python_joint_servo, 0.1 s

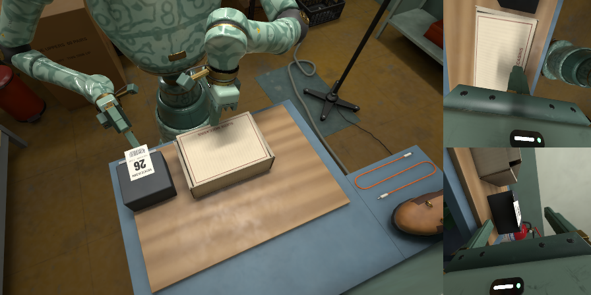R joints -17 48 -31 129 -64 -38 20, 394 -210 96, 97 26 -5, 5 2 100, 108. L joints 63 13 -55 100 103 -129 23, 470 6 156, 14 -23 -96, -99 1 -14, 0. Torso joints 367. Base. Camera 800 -97 635, -46 17 -87, 38 92 -2
right.servo_j([-0.292, 0.832, -0.535, 2.245, -1.113, -0.666, 0.347])
right.gripper.move(0.108)
left.servo_j([1.097, 0.225, -0.956, 1.745, 1.800, -2.259, 0.401])
left.gripper.move(0.000)
torso.move(0.367)
base.move(0.000, 0.000, 0.000)

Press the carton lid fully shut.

right.servo_j([-0.292, 0.834, -0.533, 2.244, -1.115, -0.662, 0.351])
